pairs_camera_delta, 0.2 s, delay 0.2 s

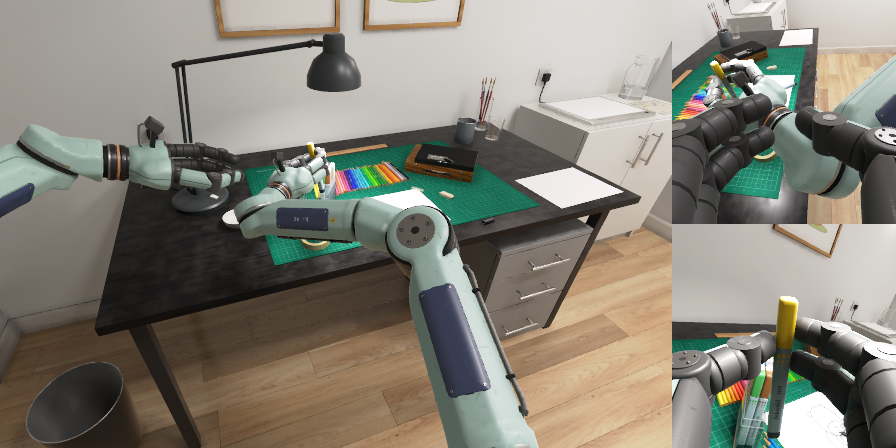R -63 -174 962, 35 -57 74, 91 2 -42, 9, tips 0 -17 176, 15 16 178, -15 15 178. L -209 -106 712, 81 -2 58, 50 53 -68, 18, tips 0 21 176, 15 -19 178, -15 -19 178. Camera 647, 0 -82 -57

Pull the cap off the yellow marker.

R: position x=-17 y=+25 z=-72 rotation rx=+5.4 ry=-0.2 rz=-17.3 grip=-9 thumb thumb_x=+0 thumb_y=+11 thumb_z=-4 index index_x=+0 index_y=-9 index_z=-4 middle middle_x=+0 middle_y=-8 middle_z=-3 | L: position x=+2 y=-11 z=+29 rotation rx=+10.2 ry=+11.2 rz=+1.5 grip=+1 thumb thumb_x=+0 thumb_y=+0 thumb_z=+0 index index_x=+0 index_y=+0 index_z=+0 middle middle_x=+0 middle_y=+0 middle_z=+0
